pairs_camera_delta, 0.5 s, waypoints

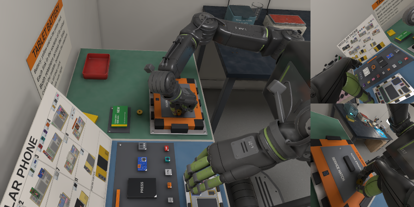R 88 27 901, -6 68 73, 85 -35 40, 15, tips 16 30 125, 24 60 126, 6 59 125, -10 43 56, -22 42 51. L 129 146 511, -7 68 73, 100 2 7, 96, tips 15 12 123, 21 -106 124, 4 -106 125, -13 -107 122, -28 -104 102. Base. Camera 710, 7 -68 -73

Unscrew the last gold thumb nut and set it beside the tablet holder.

R: position x=-1 y=-1 z=+1 rotation rx=-3.1 ry=+31.8 rz=+34.1 grip=+11 thumb thumb_x=-1 thumb_y=-3 thumb_z=+0 index index_x=-1 index_y=+8 index_z=+0 middle middle_x=+0 middle_y=+8 middle_z=+0 ring ring_x=+0 ring_y=-2 ring_z=+6 little little_x=+0 little_y=-2 little_z=+6 | L: position x=+0 y=+0 z=+0 rotation rx=-0.2 ry=+0.1 rz=-0.1 | base forward=+0 left=-1 turn_left=+0.0
